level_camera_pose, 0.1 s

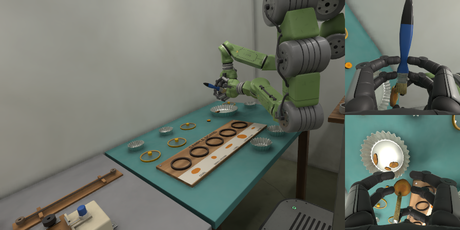R 292 284 1121, 0 100 -1, 74 0 -67, 28, tips 18 -22 131, 18 22 131, -18 25 131, -18 -25 131. L 210 227 1075, -60 6 80, 30 -91 30, 10, tips 18 15 130, 18 -11 130, -18 -18 130, -18 19 130. Base. Camera 413, -5 30 95, 99 15 0
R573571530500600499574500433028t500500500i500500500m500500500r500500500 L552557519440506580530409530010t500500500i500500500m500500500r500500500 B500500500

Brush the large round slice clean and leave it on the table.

Rm500477487r500523488 L554557520440506579530410530000t500495497i500511493m500508497r500490495
